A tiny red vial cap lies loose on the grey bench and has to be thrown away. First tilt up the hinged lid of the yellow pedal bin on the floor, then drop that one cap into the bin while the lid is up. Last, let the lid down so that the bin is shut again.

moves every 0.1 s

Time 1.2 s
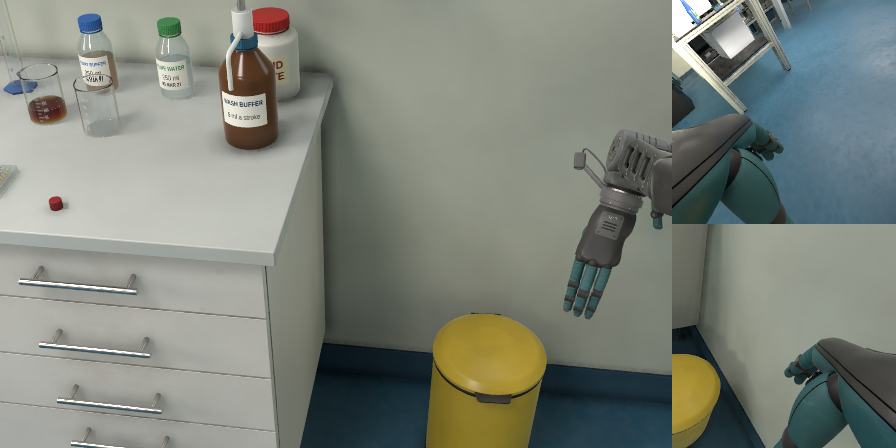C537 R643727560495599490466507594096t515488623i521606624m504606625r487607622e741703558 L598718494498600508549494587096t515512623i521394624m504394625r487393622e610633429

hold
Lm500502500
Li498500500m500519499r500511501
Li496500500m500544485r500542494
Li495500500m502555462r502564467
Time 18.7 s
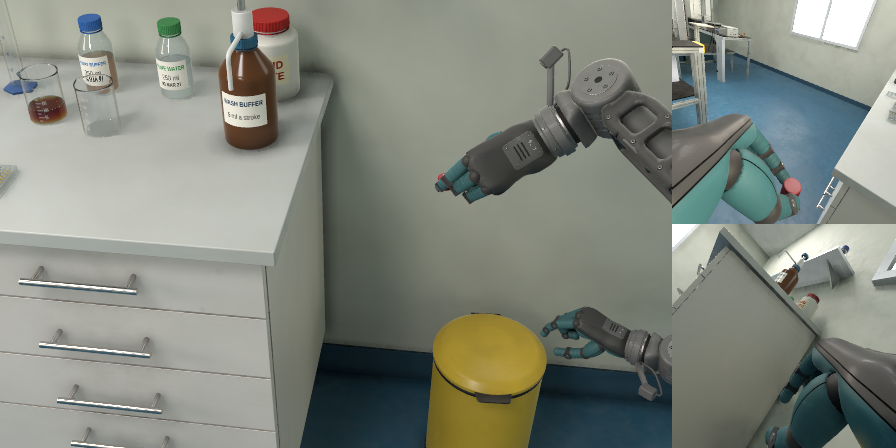C537 R600774517437567540444426537016t515525624i516569625m506543575r490540566e704721545 L535650467452573549571500570005t516467624i515438625m507455563r490457555e610624377

R500522500e500522500 L500523500e500522500
R500521500e500522500 L500521500e500522500
R500521500e500521500 L500521500e500521500
R500520500e500521500 L500520500e500521500
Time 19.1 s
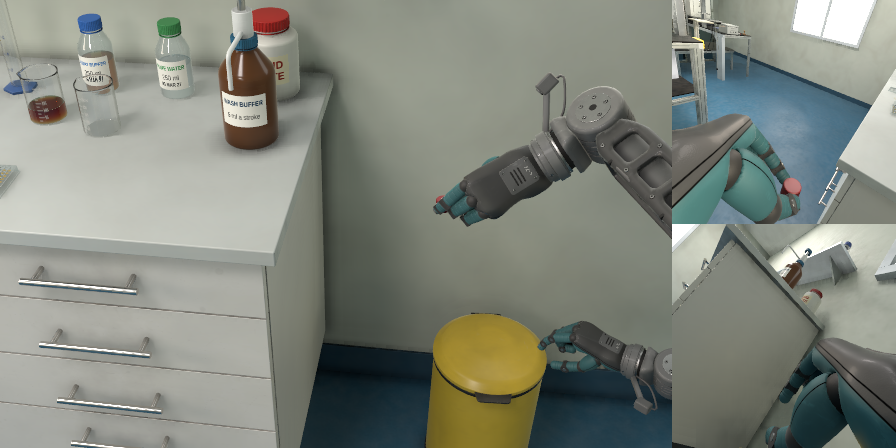C537 R600783517438567540444426537016t515525624i516569625m506543575r490540566e704730545 L535659467452573549571500570005t516467624i515438625m507455563r490457555e610633377

R500522500e500521500 L500522500e500521500
R500521500e500522500 L500521500e500521500
R500522500e500522500 L500522500e500522500
R500521500e501522500 L500521500e500522500
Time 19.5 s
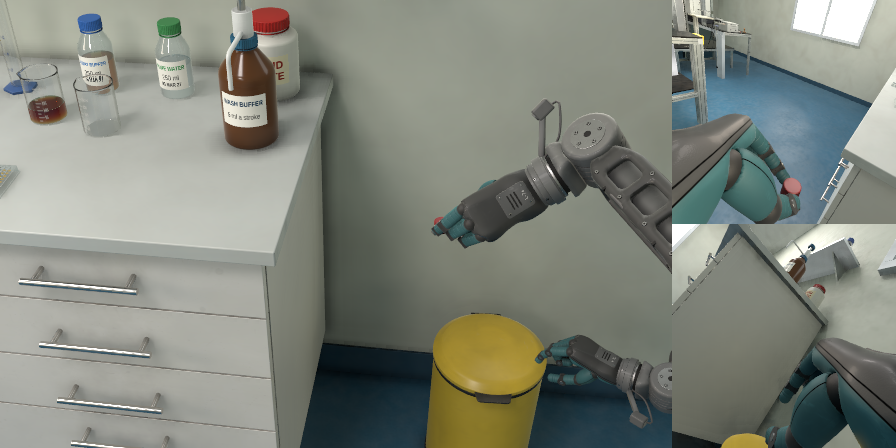C537 R600792517438567540444426537016t515525624i516569625m506543575r490540566e704739545 L535669467452573549571500570005t516467624i515438625m507455563r490457555e610641377

R500522500e500522500 L500522500e500522500
R500522500e500522500 L500522500e500522500
R500521500e500522501 L500521500e500521500
R500521500e501522501 L500521500e500521500
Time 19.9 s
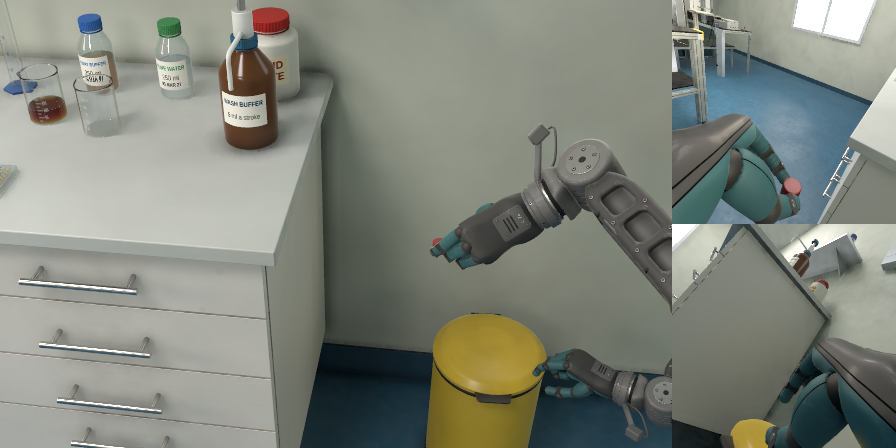C537 R600801517438567540444426537016t515525624i516569625m506543575r490540566e704748545 L535677467452573549571500570005t516467624i515438625m507455563r490457555e610651377

R500522500e500522500 L500522500e500522500
R500522500e500522500 L500522500e500522500
R500521500e500522500 L500521500e500522500
R500522500e500522500 L500521500e500522500
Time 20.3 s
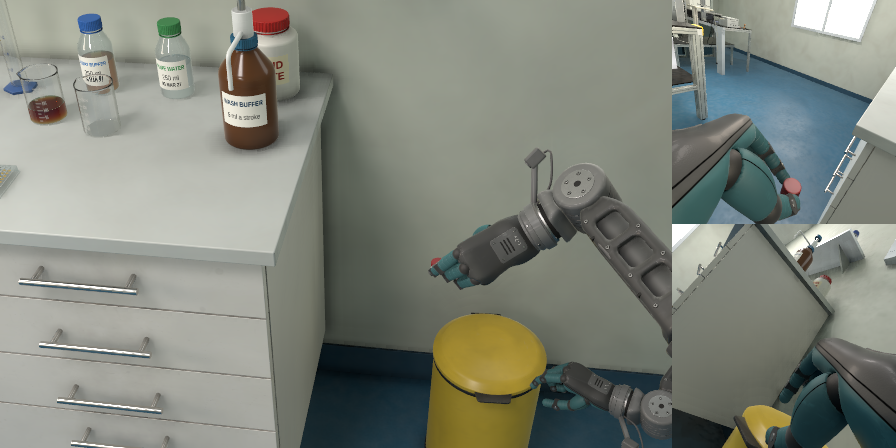C537 R600810517438567540444426537016t515525624i516569625m506543575r490540566e704757545 L535686467452573549571500570005t516467624i515438625m507455563r490457555e610660377

R500523500e500522500 L500523500e500522500
R500522500e500522500 L500522500e500522500
R500519500e501522501 L500519500e500521500
R500515500e503522502 L500515500e500520500
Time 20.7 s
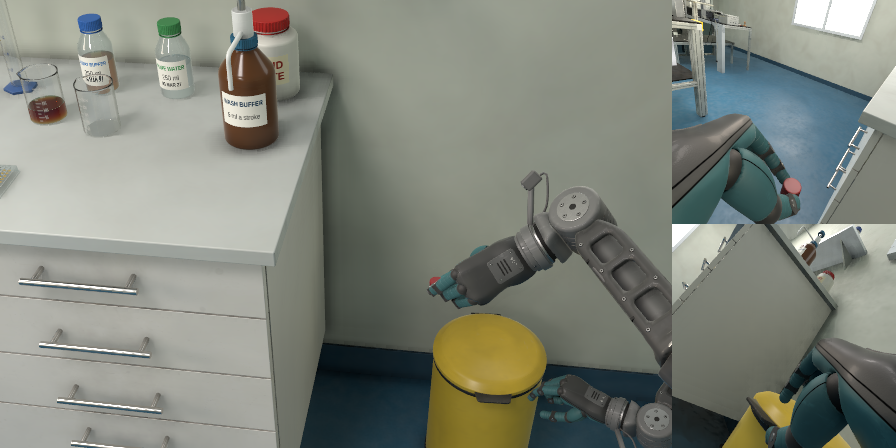C537 R600818517437567540444426537016t515525624i516569625m506543575r490540566e704766545 L535695467452573549571500570005t516467624i515438625m507455563r490457555e610669377

R500510500e502515502 L500510500e500514500
Re501507501
R500501500 L500501500
hold
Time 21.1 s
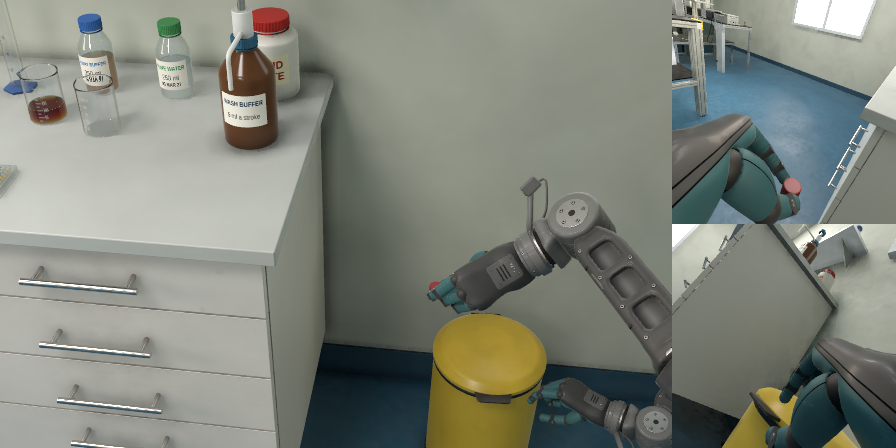C537 R600820517438567540444426537016t515525624i516569625m506543575r490540566e705770546 L535697467452573549571500570005t516467624i515438625m507455563r490457555e610672377

hold
hold
R494503504i499499500 Lt499490497
R488506508t500504500i500497500m500500499r500500499
R481508513t500500501i500501500
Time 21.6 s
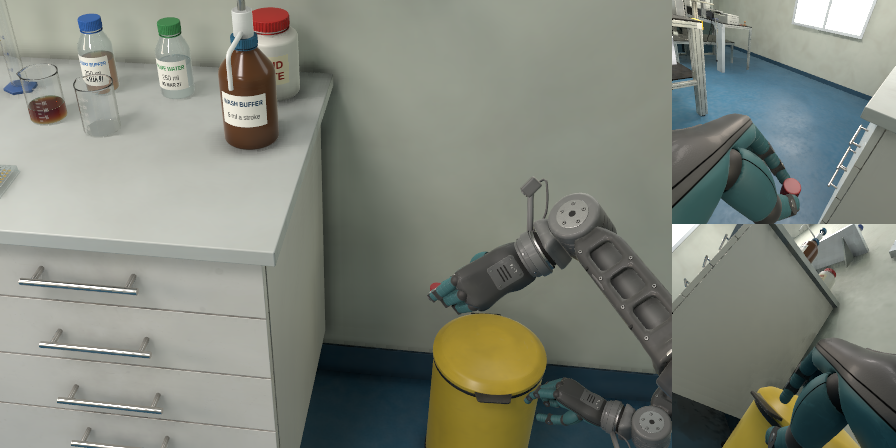C537 R598821518437567540444426537015t515525624i515568625m506543575r490540566e703770546 L535697467452573549571500570005t515467624i515438625m507455563r490457555e610672377

R478509515t501507499i501495499m500500499
R478507515t500499500i500501500e479497506
R480505513t500498500r500500501e477497509
R483503512i499502501m500500501e481497508
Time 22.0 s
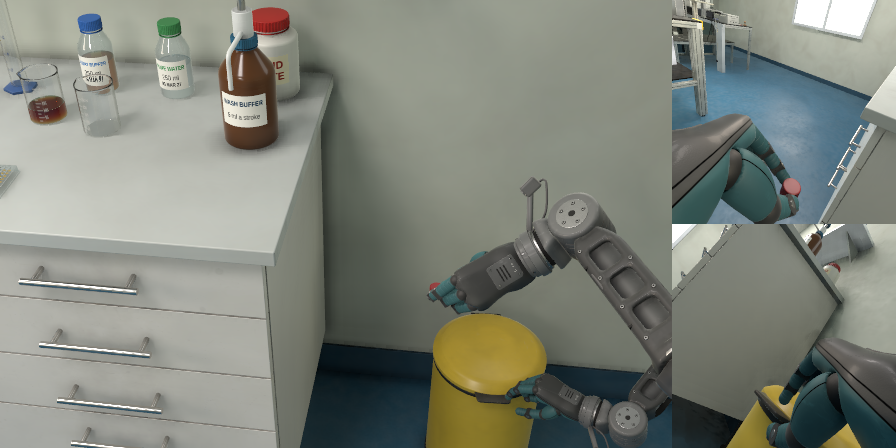C537 R589824524437567540444426536013t515527624i516568625m506543574r490540566e695769548 L535697467452573549571500570005t514467624i515438625m507455563r490457555e610672377

R486502509e488498504
R491501506e491498503 Lt502490497
R494500503e493499503
R497500502e496499503
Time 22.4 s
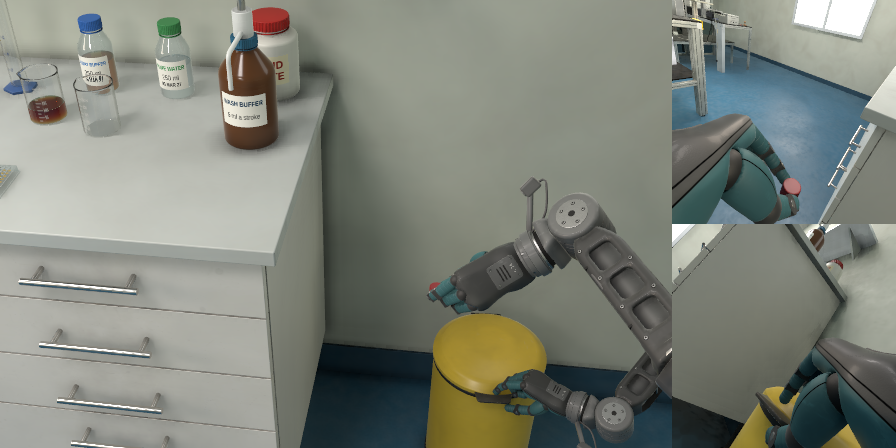C537 R585824527437567540444426537015t515525624i515569626m506543574r490540566e691768550 L535697467452573549571500570005t515467624i515438625m507455563r490457555e610672377

hold
hold
hold
Rt500506500i500494500
hold
